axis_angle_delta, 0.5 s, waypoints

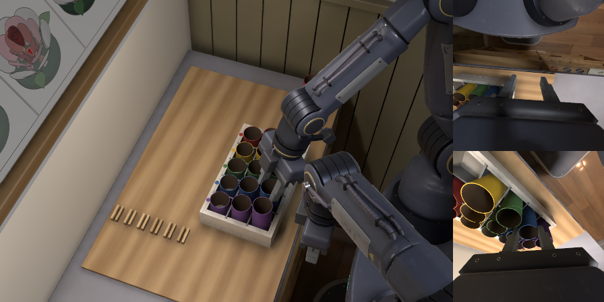R 388 -38 118, 19 21 -96, -72 69 1, 39. L 260 91 190, 0 0 -100, 0 100 0, 50. Base. Camera 235 605 1183, 21 -54 -82, -94 -34 -1

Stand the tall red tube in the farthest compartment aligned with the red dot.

right position: 0.0 0.0 1.5; gripper: 5.0
left position: 0.0 0.0 0.0
base: 0.0 0.0 0.0
